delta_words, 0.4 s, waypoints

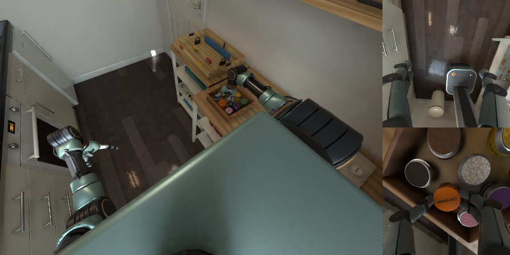R 209 664 551, -9 100 3, 98 10 -20, 45, tips 0 -32 145, 12 30 146, -12 31 146. L -478 678 198, 0 100 0, 82 0 58, 126, tips 0 75 145, 12 -74 147, -12 -74 147. Base. Camera 1574, 0 88 48, 100 0 0

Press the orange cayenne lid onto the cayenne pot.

R down 3 away 1 tipaway 0 open 7t500496500i500504500m500504500 L away 1 B500500500
